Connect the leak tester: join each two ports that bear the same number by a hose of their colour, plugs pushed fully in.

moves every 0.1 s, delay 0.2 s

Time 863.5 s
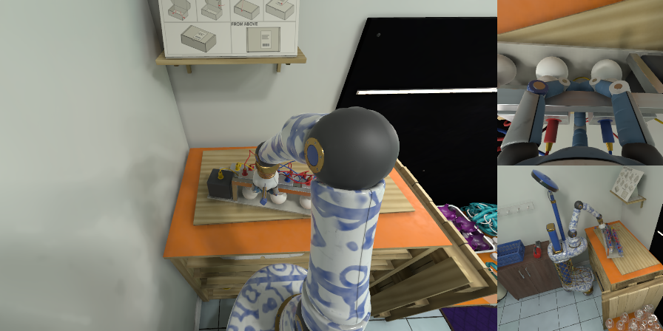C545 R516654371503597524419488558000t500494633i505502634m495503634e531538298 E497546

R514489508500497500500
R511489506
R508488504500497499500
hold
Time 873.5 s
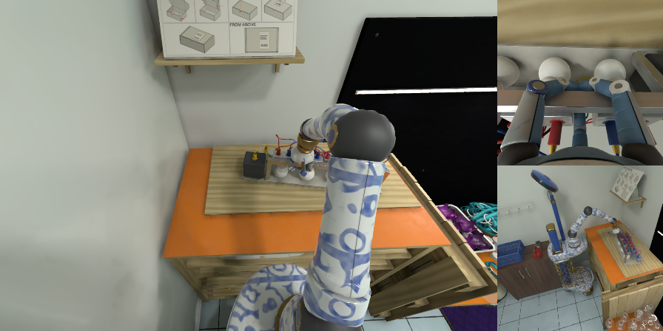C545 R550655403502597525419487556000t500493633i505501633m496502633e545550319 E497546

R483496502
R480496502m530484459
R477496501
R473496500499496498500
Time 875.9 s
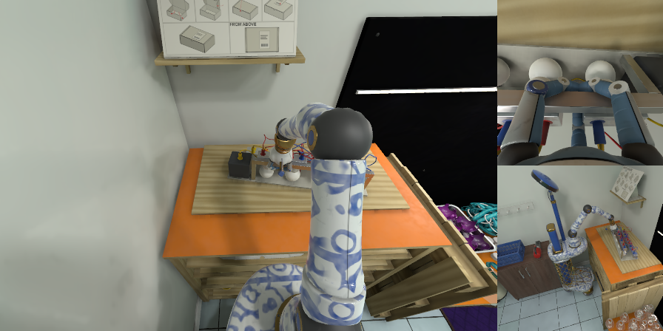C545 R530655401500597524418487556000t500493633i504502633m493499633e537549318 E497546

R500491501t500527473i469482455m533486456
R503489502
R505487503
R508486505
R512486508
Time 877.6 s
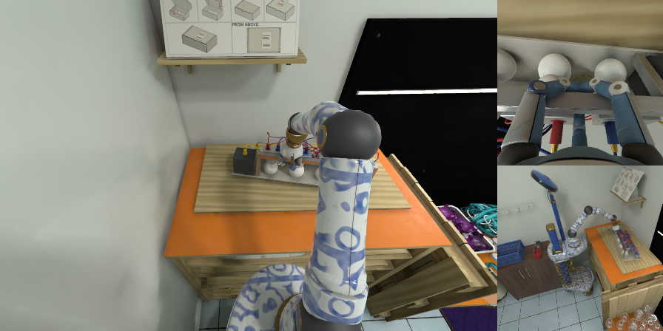C545 R542652408501597525416487553000t500494633i504503634m494501634e544552322 E497546

R525496515499496499500t500518483i476485473m524486473
R522494513t500520482i474484470m526485470
R521492512t500520481m526484469
R521491512499497499500t500520482i475484471m525485470
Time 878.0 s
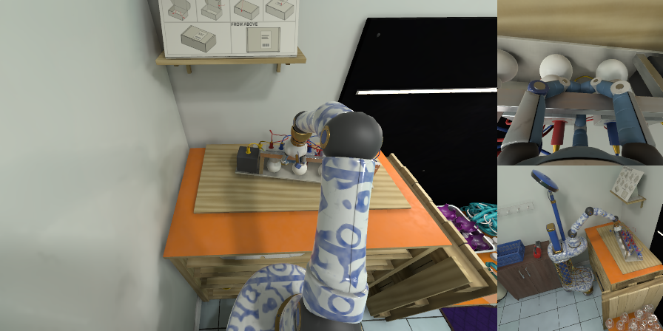C545 R547653411500597525415487551000t500494633i505504634m495503634e547554324 E497546

R521491512m525485471
R520491511
R520490511498498499500
R520490510
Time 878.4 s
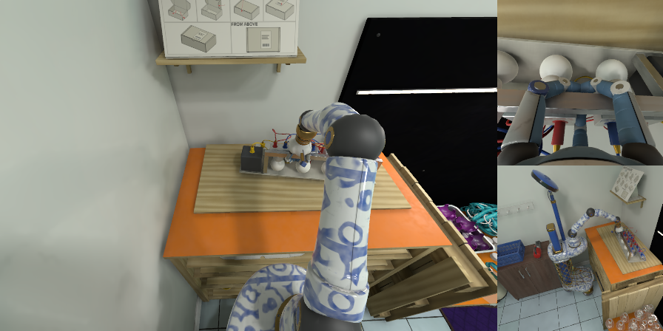C545 R552654414499597525414487549000t500494633i505504634m495504634e549557326 E497546

R518490509499498498500t500519483i475485472
R516490508m524485472
hold
hold
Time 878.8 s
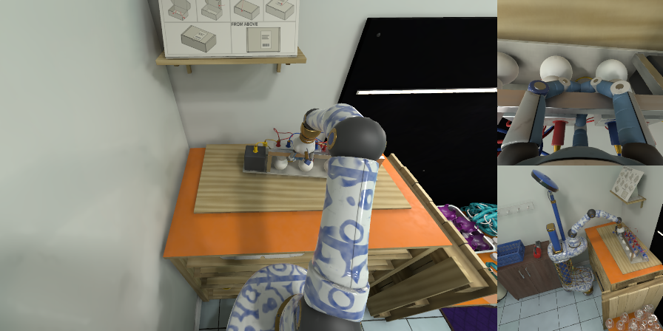C545 R555654416499597525413487548000t500494633i505504634m495504634e551558327 E497546

hold
R511491504
R510492503
R508493502
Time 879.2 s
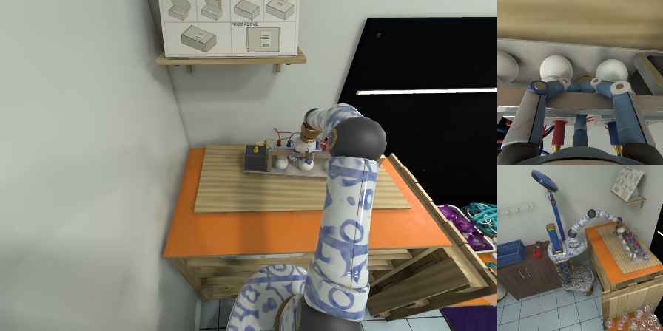C545 R555654416499597525413487548000t500494633i505504634m495504634e552558327 E497546

R507494501
R505495500
R503494499t500520482i475485471m525485471
R501495494
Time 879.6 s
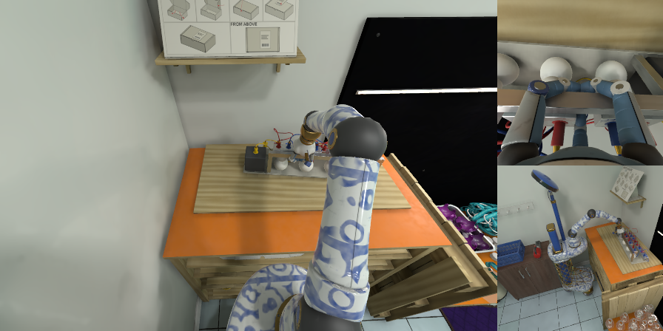C545 R555655415499597526413486548000t500494633i505504634m495504634e551558326 E497546

R499496488498499499500i475485472
R497497484t500517485i477486475m523486475
R496496480t500515487i480487479m521487479
R495495478
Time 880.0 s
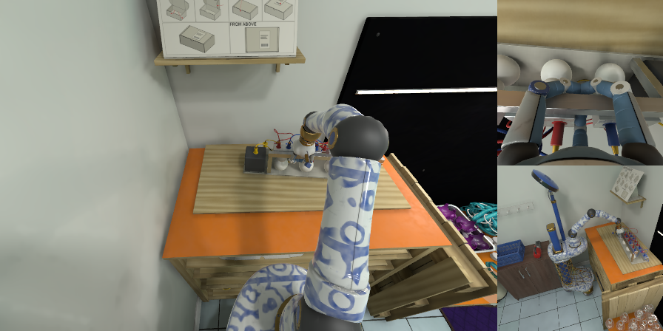C546 R554656412500597524413488547000t500495633i504504634m494504634e550556324 E497546

R495493477500499500500t500525473i469480455m533481455
R494493475i469479455
R494493473t500523476i472477458
R495493472t500521478
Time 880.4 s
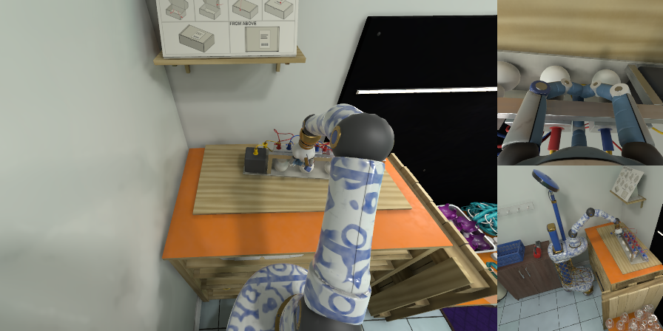C546 R553656406499597522412489547000t500499630i496508631m489499634e549553320 E497546

R496492473t500517482i481476465m538490458
R495492475502500500500t500514485i484478471m536492464
R494492475t500511488i487480476m533493470
R493492474t500508491i490482482m530495476
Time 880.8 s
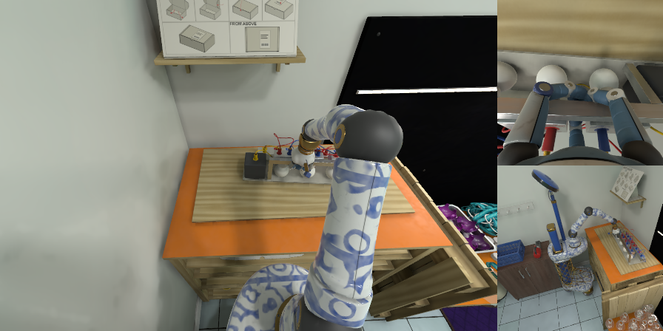C546 R551656399499597522412489546003t500503628i490508628m489494633e548549316 E497546

R493492473502500499500t500504495i494485488m526497482
R492492474t500500498i498488493m522500488
R492492474502500500500t500497500i503491497m517503492
R492492474t500494502i507495501m513506496
